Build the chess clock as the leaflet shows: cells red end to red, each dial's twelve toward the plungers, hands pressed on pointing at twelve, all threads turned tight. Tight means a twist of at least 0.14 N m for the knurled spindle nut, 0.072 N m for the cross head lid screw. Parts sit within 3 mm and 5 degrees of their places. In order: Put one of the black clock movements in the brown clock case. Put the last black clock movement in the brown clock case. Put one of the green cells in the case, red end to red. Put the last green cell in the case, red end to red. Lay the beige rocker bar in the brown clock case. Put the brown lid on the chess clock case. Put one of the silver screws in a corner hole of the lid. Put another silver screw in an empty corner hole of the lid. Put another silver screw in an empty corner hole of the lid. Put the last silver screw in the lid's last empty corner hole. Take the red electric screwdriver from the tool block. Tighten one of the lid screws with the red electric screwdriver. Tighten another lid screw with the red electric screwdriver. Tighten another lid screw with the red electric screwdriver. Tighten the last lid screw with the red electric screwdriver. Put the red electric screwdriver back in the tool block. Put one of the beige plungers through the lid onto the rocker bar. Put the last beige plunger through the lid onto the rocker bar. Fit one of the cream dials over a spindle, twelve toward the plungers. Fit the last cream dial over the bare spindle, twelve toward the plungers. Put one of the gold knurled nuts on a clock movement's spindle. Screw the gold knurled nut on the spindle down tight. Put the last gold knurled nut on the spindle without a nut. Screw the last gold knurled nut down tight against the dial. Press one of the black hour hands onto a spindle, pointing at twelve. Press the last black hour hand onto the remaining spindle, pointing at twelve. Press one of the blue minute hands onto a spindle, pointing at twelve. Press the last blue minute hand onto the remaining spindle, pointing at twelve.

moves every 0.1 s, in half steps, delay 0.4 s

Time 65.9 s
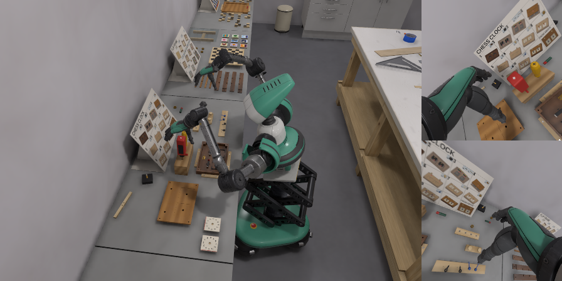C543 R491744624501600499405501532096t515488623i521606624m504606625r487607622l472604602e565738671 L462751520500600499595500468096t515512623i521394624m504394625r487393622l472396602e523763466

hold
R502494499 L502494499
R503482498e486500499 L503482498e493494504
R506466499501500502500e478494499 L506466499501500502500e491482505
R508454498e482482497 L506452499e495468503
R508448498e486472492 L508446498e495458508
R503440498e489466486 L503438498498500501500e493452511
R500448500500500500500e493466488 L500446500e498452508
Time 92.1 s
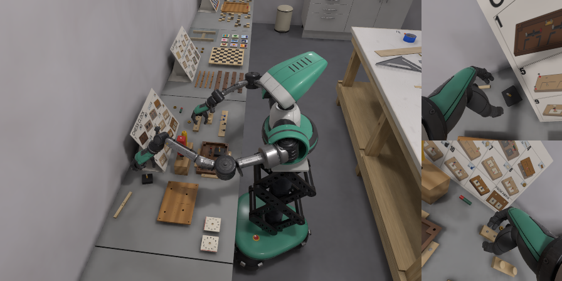C543 R476800620501600501401501512032t515522625i524569626m507570626r490540566l478539560e565760673 L415799512501600500598499518072t515497625i524410625m506410625r490460566l478461559e516755479

R430514611t500499501i500503500m500503501r500500501l500500501
R434514603500500500500t500501500i500502500
R441514592t500499501
R457514568
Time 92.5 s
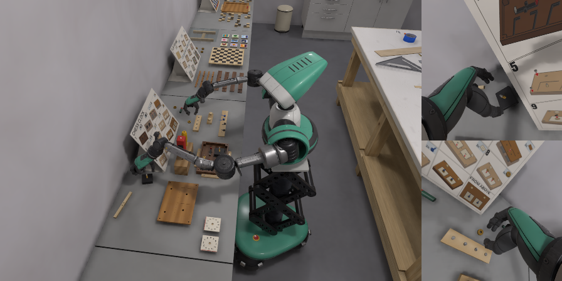C543 R462802644500600501401500512025t515526624i524565625m507565625r490540565l479539559e565759673 L414802513500600500598500518072t515497625i524410625m506410625r490460566l478461559e516756481

R471510544
R486506520
hold
hold
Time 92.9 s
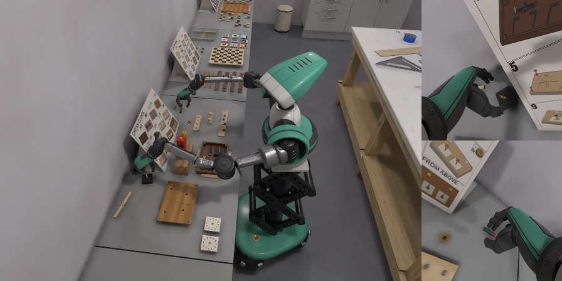C543 R451804662501600500401501512026t515526624i524567625m507567625r490540566l478539560e558761669 L414802513500600500598500518072t515497625i524410625m506410625r490460566l478461559e516756480

hold
hold
hold
L505512504
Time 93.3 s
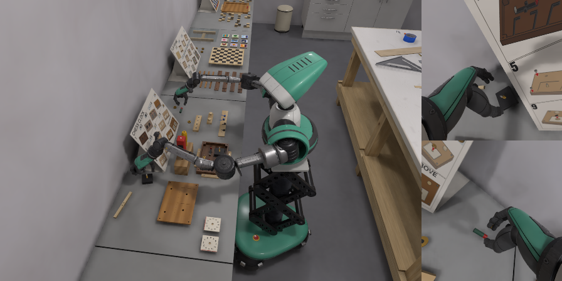C543 R448805666500600500401500512026t515526625i524567625m507567625r490540566l478539560e556761668 L414802513500600500598500518072t515497625i524410625m506410625r490460566l478461559e516756480

L510526508
L510536508
L506538506e503510501
L503542501e501508502
L502538499
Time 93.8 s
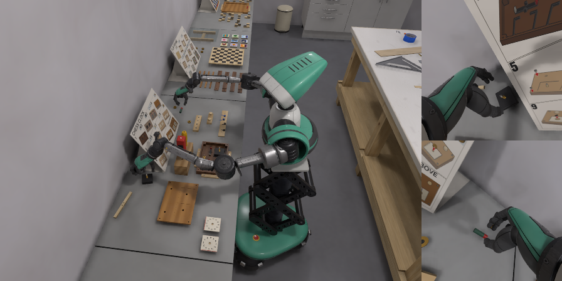C543 R448805666500600500401500512026t515526625i524567625m507567625r490540566l478539560e556761668 L415805514500600500598500518072t515497625i524410625m506410625r490460566l478461559e516758480

R500500500 L500536500
L500528500t500498500i500503500m500503500
L500518500t500492500i500509500m500508500
L501506502500502500500t500489500i500512500m500512500
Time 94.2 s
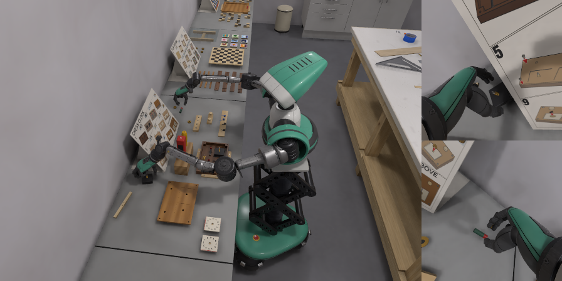C543 R448805666500600500401500512026t515526625i524567625m507567625r490540566l478539560e556761668 L416812514500600500598500518072t515497625i524410625m506410625r490460566l478461559e517760480

L500498500t500489500i500506500m500510500
L500498500500498500500t500497500i500505500m500505500
Lt500498500i500502500m500501500
Lt500490499i499505500m500504499r500499498l501500498
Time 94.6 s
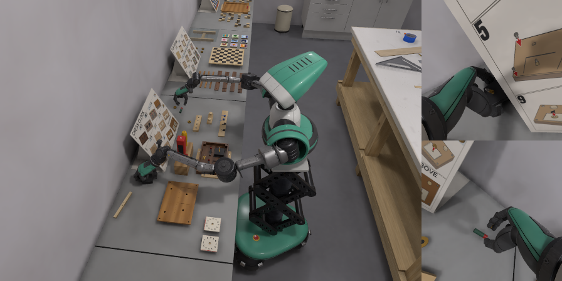C543 R448805666500600500401500512026t515526625i524567625m507567625r490540566l478539560e556761668 L415817514500600500598500518061t515492625i524416625m506415625r490460566l478461559e517762481

Lt501482498i499508499m500507498r500500497
Lt501481498m500508498r500500497l501500497
Lt501480497i499511499m500510498r500500497
L502498499r500500497l501500498
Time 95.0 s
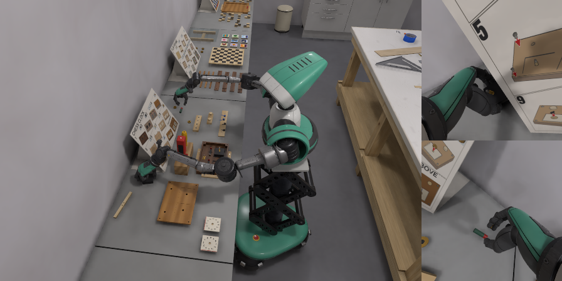C543 R448805666500600500401500512026t515526625i524567625m507567625r490540566l478539560e556761668 L415817514500600500598500518053t515488625i524421626m506420626r490460565l479461559e517762482

Lr500500497l500500498
Lr500500497l500500498
L502496499
L507476500m499510498r500499497l500499498
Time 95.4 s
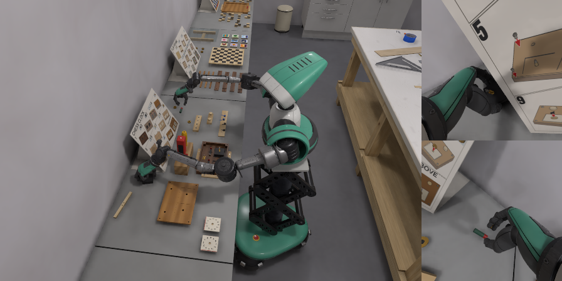C543 R448805666500600500401500512026t515526625i524567625m507567625r490540566l478539560e556761668 L415817514500600500598500518051t515487625i523421626m507421625r490460561l479461556e517762482

L517450501
L539420502
L559402501i500511498r499499499l500499499
L578392504499502498500
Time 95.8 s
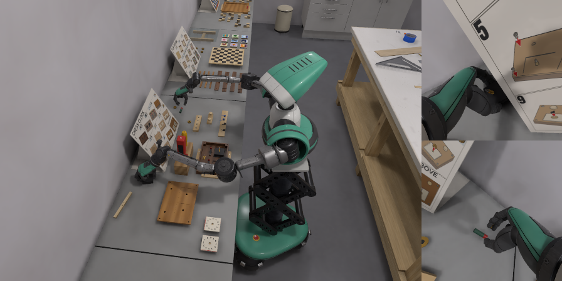C543 R448805666500600500401500512026t515526625i524567625m507567625r490540566l478539560e556761668 L416816514500600500598500518051t515487625i523421626m506421625r491460558l479460553e517761480

L587392508e521468438
L596396511r500498499l500499499e520466445
L603402515e519470455
L609412518e519474462
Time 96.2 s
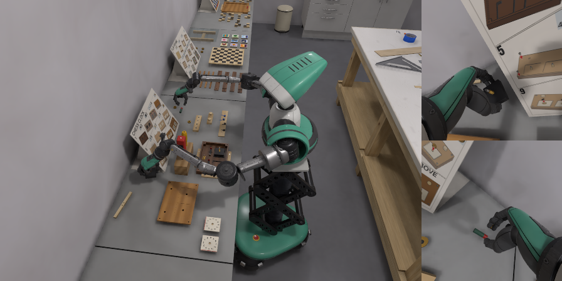C543 R448805666500600500401500512026t515526625i524567625m507567625r490540566l478539560e556761668 L424800515499600500598501518051t515487625i524422626m506421625r490459557l478459552e520758468

L616422521500502496500e518476468
L621432525498512497500e520480467
L625444529499528498500
L629462531499550498500
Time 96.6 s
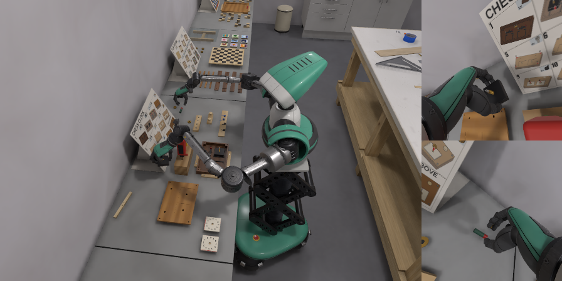C543 R448805666500600500401500512026t515526625i524567625m507567625r490540566l478539560e556761668 L444779517499600500598501518051t515487625i524422625m506421625r490457556l478458551e525752457

L629478534500568496500
L620498535500578496500
L608514535500582496500
L597532537501582497500e547510462
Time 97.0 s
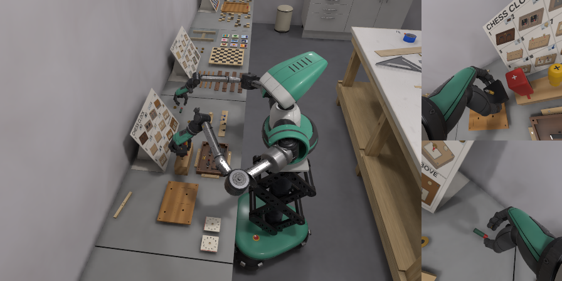C543 R448805666500600500401500512026t515526625i524567625m507567625r490540566l478539560e556761668 L472765523498600500600502499051t515487625i524422625m506421625r490457556l478458551e531749449

L587548536501582497500
L575564534501582497500
L560578533501582497500
L542594530501582497500
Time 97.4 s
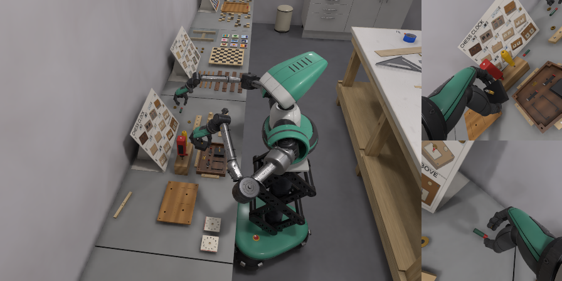C543 R448805666500600500401500512026t515526625i524567625m507567625r490540566l478539560e556761668 L493766529499600499588500452051t515487625i524422625m506421625r490457556l478458551e540751441

L526606527503582498500
L509612523503576498500
L497606518502564499500
L489584513502546499500
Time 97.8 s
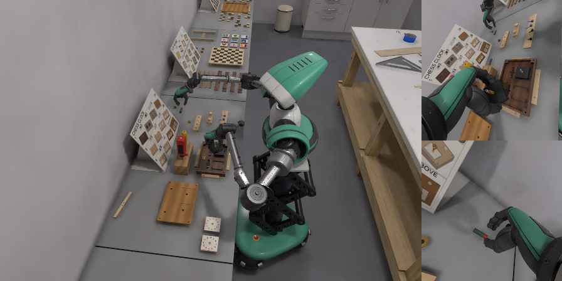C543 R448805666500600500401500512026t515526625i524567625m507567625r490540566l478539560e556761668 L508782536499600499541499409051t515487625i524422625m506421625r490457556l478458551e545757438

L491558508502530499500
L495530503
hold
hold
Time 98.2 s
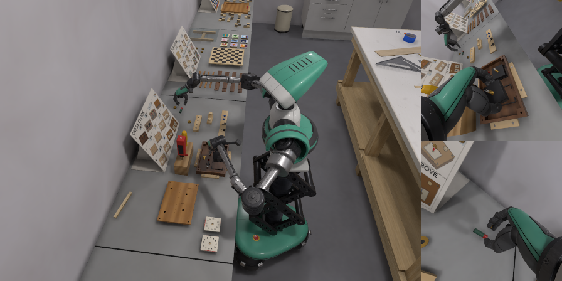C543 R448805666500600500401500512026t515526625i524567625m507567625r490540566l478539560e556761668 L509802540500600500499500400051t515487625i524422625m506421625r490457556l478458551e544766443

L500498500
hold
hold
hold
